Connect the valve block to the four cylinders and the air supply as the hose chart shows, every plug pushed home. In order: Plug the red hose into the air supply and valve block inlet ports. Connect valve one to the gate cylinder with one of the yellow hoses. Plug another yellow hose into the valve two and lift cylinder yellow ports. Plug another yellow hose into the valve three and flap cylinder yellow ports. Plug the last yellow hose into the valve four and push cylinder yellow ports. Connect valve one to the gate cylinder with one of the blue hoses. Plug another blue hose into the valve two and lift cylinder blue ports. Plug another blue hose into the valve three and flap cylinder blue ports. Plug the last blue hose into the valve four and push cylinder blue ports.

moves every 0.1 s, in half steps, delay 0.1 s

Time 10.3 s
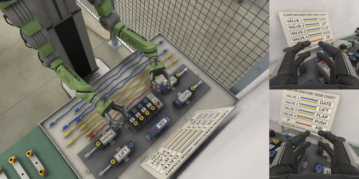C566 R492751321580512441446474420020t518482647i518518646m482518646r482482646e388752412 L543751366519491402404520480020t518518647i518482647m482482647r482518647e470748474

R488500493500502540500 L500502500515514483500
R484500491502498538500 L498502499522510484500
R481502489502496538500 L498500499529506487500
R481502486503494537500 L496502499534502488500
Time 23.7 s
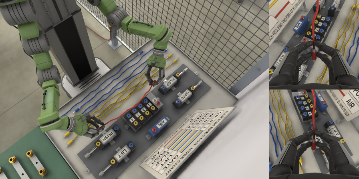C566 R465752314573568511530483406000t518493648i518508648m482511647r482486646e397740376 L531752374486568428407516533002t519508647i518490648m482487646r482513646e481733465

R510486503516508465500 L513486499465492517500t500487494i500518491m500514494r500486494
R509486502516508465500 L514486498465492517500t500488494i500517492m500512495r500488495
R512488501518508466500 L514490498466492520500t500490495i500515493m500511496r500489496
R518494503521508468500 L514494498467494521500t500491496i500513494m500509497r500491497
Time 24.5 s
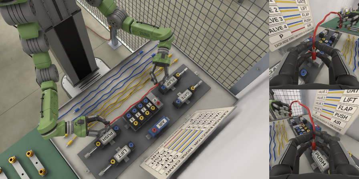C566 R477748316596523514514499401000t518493648i518508648m482511647r482486646e396744381 L536748372482523404402501518002t518508647i518490648m482487646r482513646e480739470

R598500549502518487500 L491500496488482503500
R601500549499526487500 L483502493487476501500
R599500541499532487500 L484502491487470501500t500491497i500512495m500509497r500491497
R587504517499534487500 L485506489487466501500t500490496i500514494m500510496r500490496
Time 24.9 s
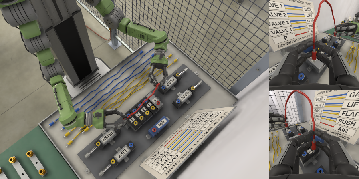C566 R499748324599513500500500400000t518493648i518508648m482511647r482486646e399748393 L535748370496513401400499504002t518508647i518490648m482487646r482513646e470742474

R578508492498536486500 L491512486486464499500t500489495i500516493m500512495r500488495
R577512472495536486500 L502518467485466497500t500488494i500518491m500513494r500486494
R582512463495534486500 L512520447485468497500t500487494i500519491m500515494r500485494
R587512462497524488500 L517520436488476496500t500486493i500520490m500516493r500484493
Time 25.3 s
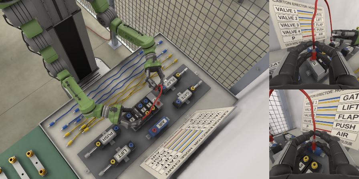C566 R516750321597503475475500403000t518493648i518508647m482511647r482486646e406747393 L535751365521503402402499479001t518507647i518490648m482488646r482513646e465745476

R585512468497514490500 L516518437490486497500
R553506482496508495500 L511510461
L502502487
Lt500488495i500518492m500513495r500487495
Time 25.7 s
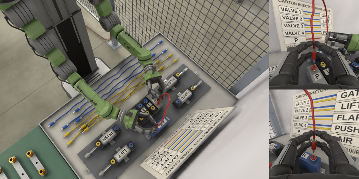C566 R530753314594497466466500406000t518493648i518508647m482511647r482486646e415743388 L539754354530497405404499470001t518507647i518490648m482488646r482513646e468747471

Lt500492496i500512495m500508497r500492497
Lt500493497i500511496m500506498r500493498
hold
R503500500 L502500497
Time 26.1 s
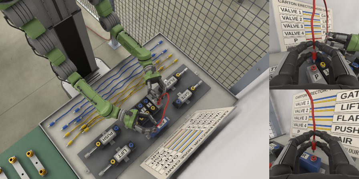C566 R530752315594496466466500406000t518493648i518508647m482511647r482486646e415743388 L538754355530497405404499471002t518507647i518490648m482487646r482513646e468747471

R503498500 L501500498
hold
hold
hold
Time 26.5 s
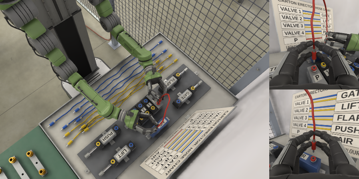C566 R531752314594497466466500406000t518493648i518508647m482511647r482486646e415742388 L539754354529497404404499471002t518507647i518490648m482487646r482513647e468747471

R499498502
hold
hold
hold
